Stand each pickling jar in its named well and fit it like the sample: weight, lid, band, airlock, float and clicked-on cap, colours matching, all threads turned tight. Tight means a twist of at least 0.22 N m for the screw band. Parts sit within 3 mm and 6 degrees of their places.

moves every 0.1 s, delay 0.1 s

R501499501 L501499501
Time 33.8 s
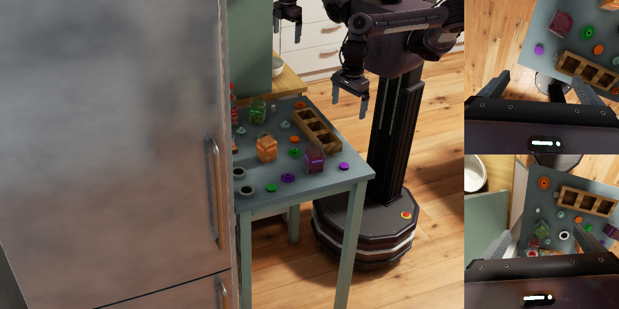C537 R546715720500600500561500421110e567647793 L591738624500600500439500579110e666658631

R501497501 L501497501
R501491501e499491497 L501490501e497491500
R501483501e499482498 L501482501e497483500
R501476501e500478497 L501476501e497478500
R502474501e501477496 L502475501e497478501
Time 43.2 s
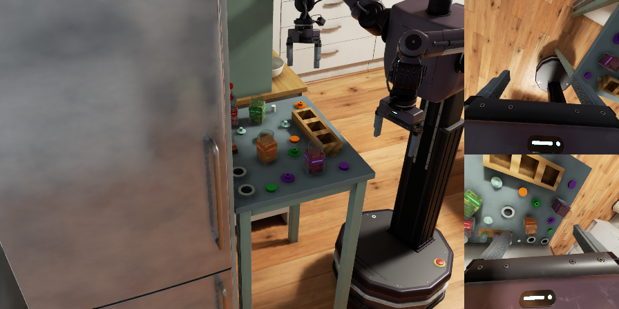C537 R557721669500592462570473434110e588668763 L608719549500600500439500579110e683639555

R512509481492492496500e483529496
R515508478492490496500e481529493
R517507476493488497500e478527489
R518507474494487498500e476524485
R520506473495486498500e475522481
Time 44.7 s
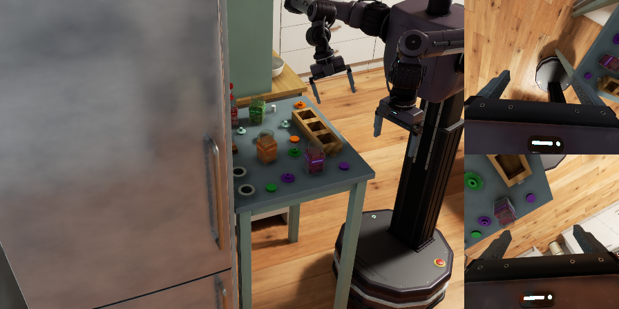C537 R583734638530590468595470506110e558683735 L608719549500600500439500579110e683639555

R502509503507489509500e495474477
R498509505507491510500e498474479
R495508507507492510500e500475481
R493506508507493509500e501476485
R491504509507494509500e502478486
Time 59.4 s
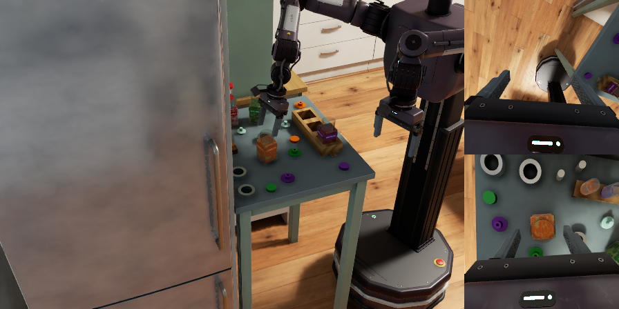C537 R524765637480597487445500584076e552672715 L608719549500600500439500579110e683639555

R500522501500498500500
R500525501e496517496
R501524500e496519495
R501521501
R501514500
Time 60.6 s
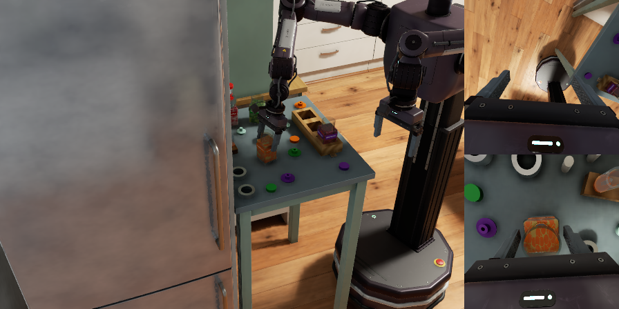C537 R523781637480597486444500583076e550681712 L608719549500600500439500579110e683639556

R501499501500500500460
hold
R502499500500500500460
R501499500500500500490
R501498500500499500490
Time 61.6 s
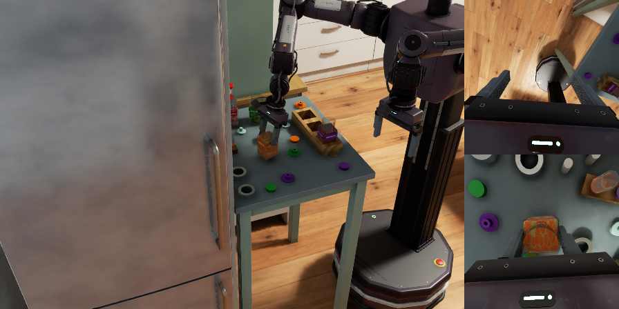C537 R524777638481597486440500580057e551679715 L608719549500600500439500579110e683639556

R521480528500482500500
R528485536500476500500
R531489540500471500500
R532493542500469500500
R532495541500468500500
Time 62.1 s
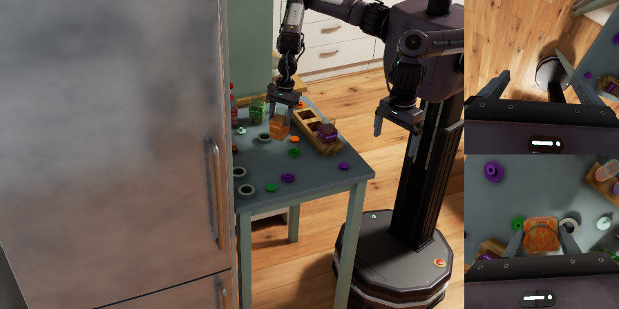C537 R537769656488597479412500548057e559680738 L608719549500600500439500579110e683639555

R531496540500467500500
R531495541500467500500
R533495542500469500500
R534496543501471500500e540517529
R534497545501475500500e542507525
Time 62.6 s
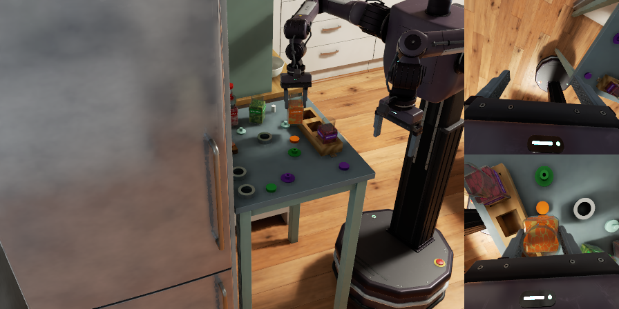C537 R554767678502597475401500490057e580694761 L607719549500600500439500579110e683639555

R533498545501481499500e545499523
R523500532501489499500e533496515
R512502517e517495507
R504502506e504494502
R502501502e502494501
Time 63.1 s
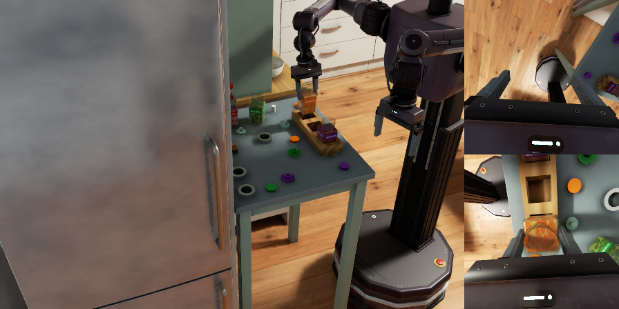C537 R566767695508597477406500466057e600695771 L608719549500600500439500579110e683639555

Re499495500
hold
hold
hold
hold
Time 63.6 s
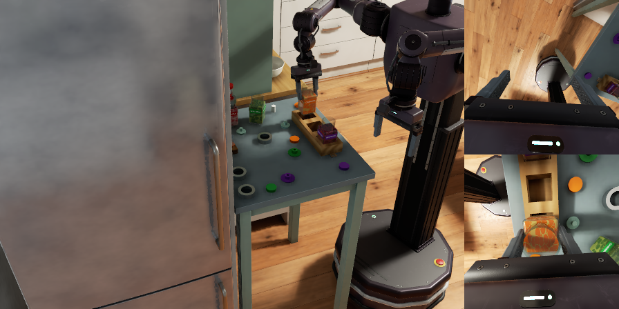C537 R566768695509597478406501467057e601693771 L608719549500600500439500579110e683639556

hold
hold
R501501500
R502505500e497493499
R502507500e497491499
R502509500e496493498
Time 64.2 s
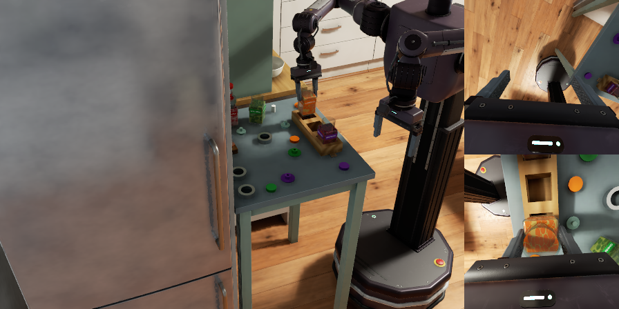C537 R566769695509597478406501467057e601692771 L608719549500600500439500579110e683639555

R501511500
R501513500
R501515501
R501513501
R501509501
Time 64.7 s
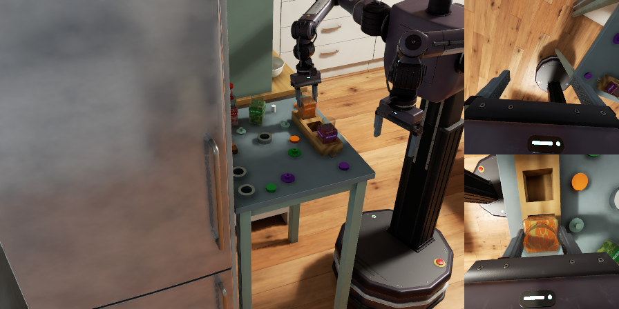C537 R566777695509597478406501466057e599690771 L608719549500600500439500579110e683639555

R501504501500500501500
R502502501
hold
R501499501
R501499501
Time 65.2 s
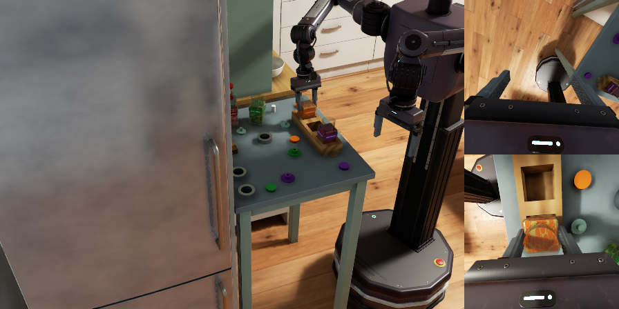C537 R566780695508597477406500466057e598689771 L608719549500600500439500579110e683639555

hold
hold
R501500501500501500519
hold
hold
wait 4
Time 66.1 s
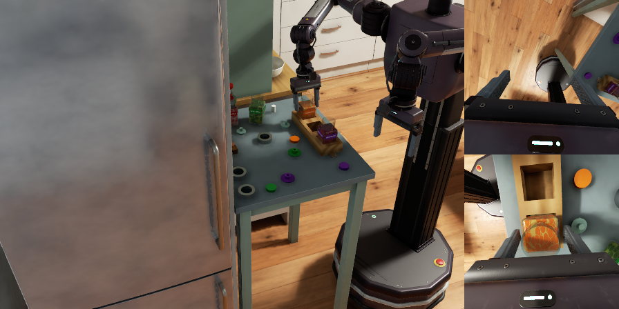C537 R566780695508597477406500467076e598689771 L608719549500600500439500579110e683639555

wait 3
R502488500
R501476500
R501466500
R501463500e504494501 Le498501500
R499472502500501500500e502491500
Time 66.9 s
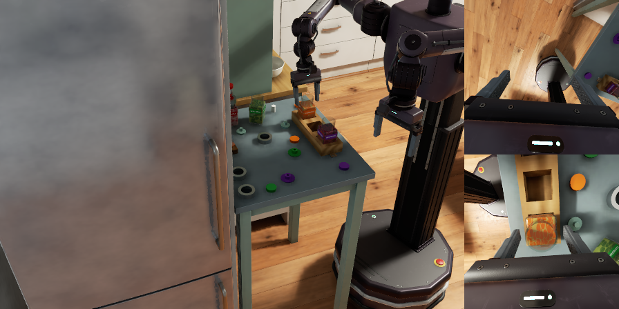C537 R566771695508597477406500467076e601689771 L608719549500600500439500579110e682639555

R494485505499503499500e502492501
R479492514497509499500e506488501
R464494522496515499500e506483501
R456496524494520499500e503487499
R452498520493523499500e498498500
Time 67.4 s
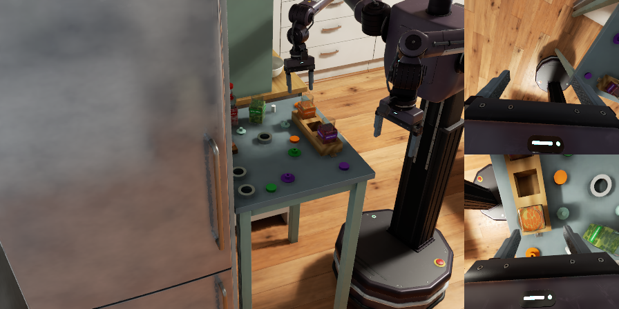C537 R559763700506596474403500476076e604683772 L608719549500600500439500579110e682639555

R449499511492524500500
R448500500492524501500
R446501491494522502500
R447502486495518502500
R463503489497511502500
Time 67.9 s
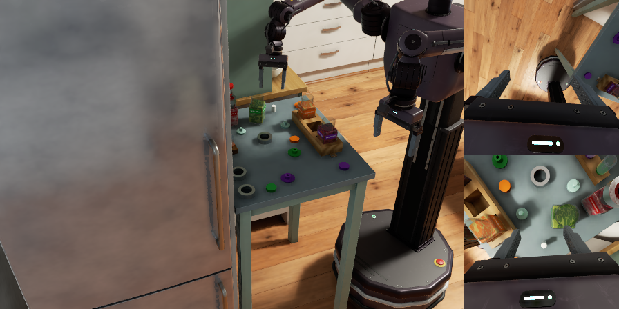C537 R528762705491591460403501523076e598684770 L608719549500600500439500579110e682639555

R482504494
R495502497
R500500499
R502500500
hold
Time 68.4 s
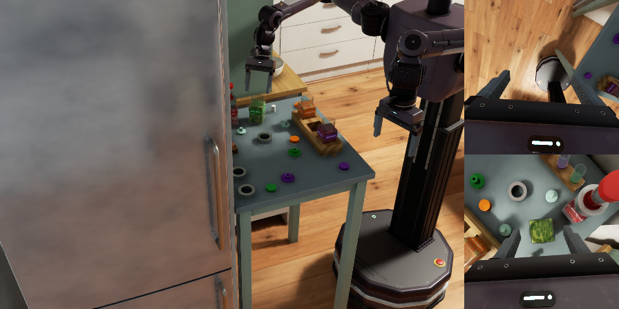C537 R517764702486590458405500532076e591685767 L608719549500600500439500579110e683639555

hold
R501499499
hold
hold
R502507500500498500500
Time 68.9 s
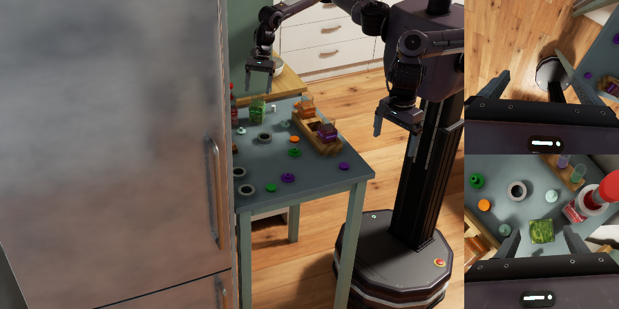C537 R517764702486590459405500532076e591685767 L607719549500600500439500579110e683639555

R502516499500496500500
R502523499500497500500
R501525499
R502524500500499500500
R502521500
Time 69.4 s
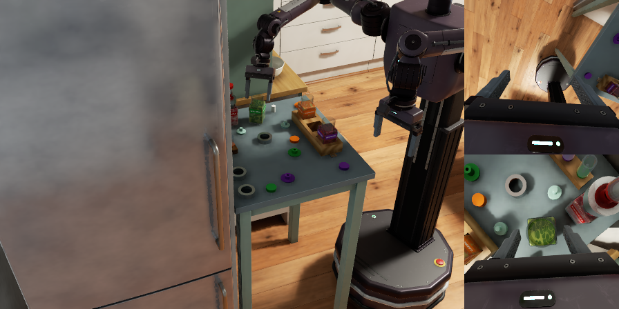C537 R517772702488590458404500528076e588686766 L608719549500600500439500579110e683639555

R502515500
R501508500
hold
R501500500
hold
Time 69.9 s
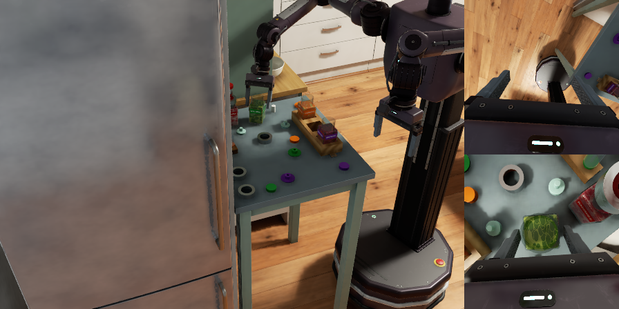C537 R517781702488590458404500527076e586687765 L608719549500600500439500579110e683639555

hold
R502499500500500500460
R502499500500500500460
R501499500500500500460
R501499500500500501460
R501499499500500501460
R501499499500500500490
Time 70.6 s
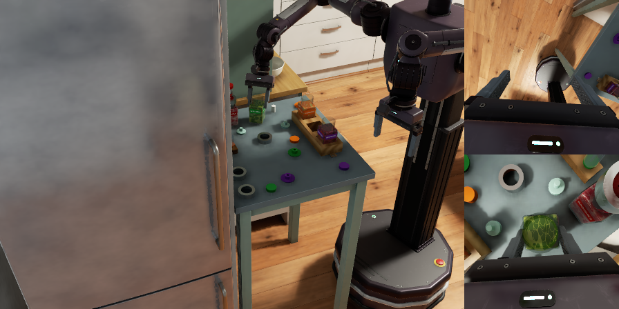C537 R517781702488590458404500527057e586686765 L608719549500600500439500579110e683639555

R501496499500500500490
R502493499500500500490e501503502
R502489497
R504489495500499501500
R510487484500496501500
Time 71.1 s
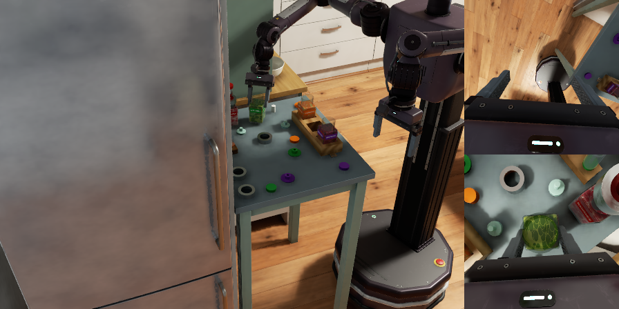C537 R517780701489590458404501528057e586687765 L607719549500600500439500579110e683640555

R518485468499492500500
R524484455499489500500
R528487451500486500500
R531489455500485500500
R534491464500485500500
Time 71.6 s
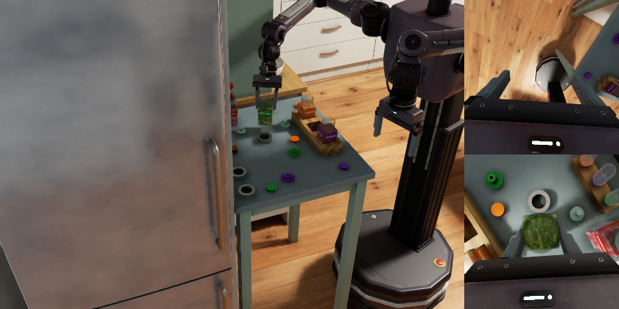C537 R525774686494590457401500514057e583688763 L608719549500600500439500579110e683640555

R539491474500485500500
R544490483499485500500
R549491493499485500500
R553491502499485500500
R555491508500487500500e520497512
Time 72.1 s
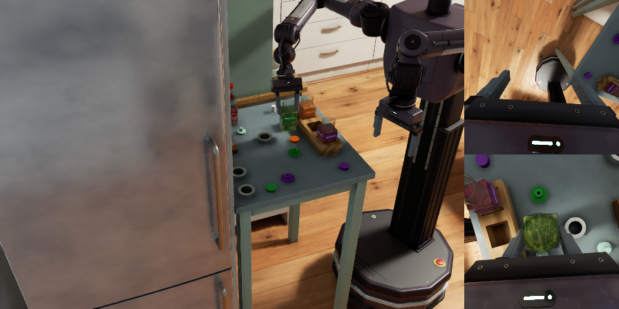C537 R548769671507590457402500483057e582688762 L607719549500600500439500579110e683640555

R556492510500489500500e524496513
R546495509500493500500e521495511
R528500506500497499500e512498505
R511501502
R504501501
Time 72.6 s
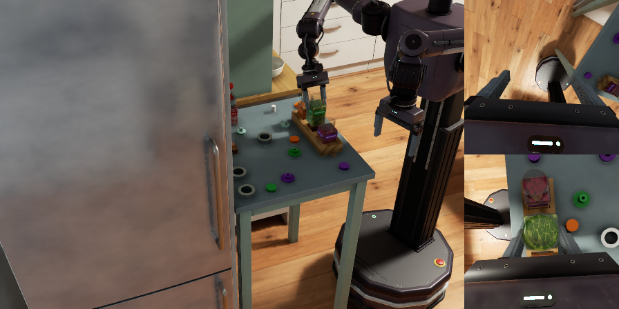C537 R573767675514590459406500467057e593685768 L608719549500600500439500579110e683639555

hold
R502499500
hold
hold
hold
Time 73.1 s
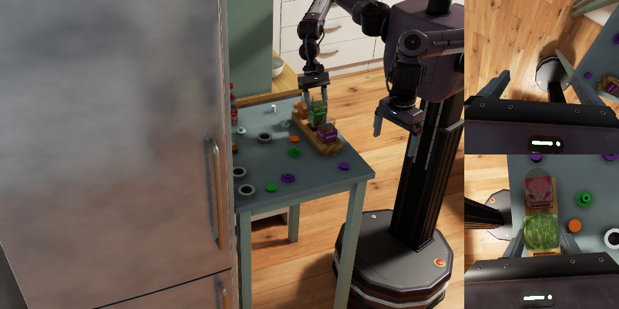C537 R574768675515590459406500467057e594685769 L607719549500600500439500579110e683639555

hold
hold
hold
R501502501
R501506501
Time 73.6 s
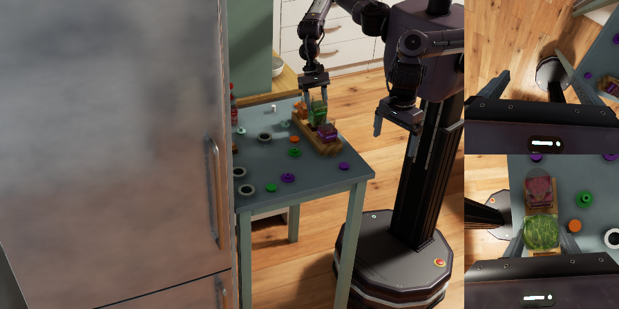C537 R573768675515590459406500467057e594685769 L607719549500600500439500579110e683639555

R502508500
R502508500
R501511500
R501514500
R501514500
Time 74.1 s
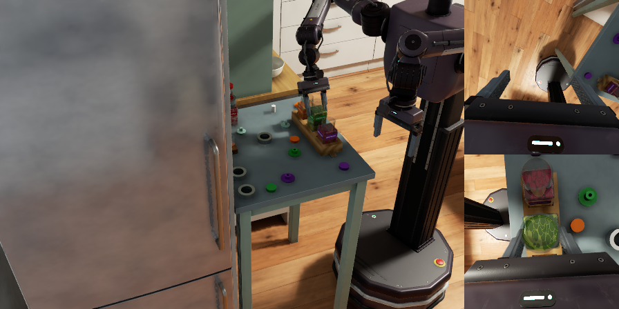C537 R574773675515590459406500467057e592685768 L608719549500600500439500579110e683639555

R501512500
R502508500
R502505501
hold
R501500500
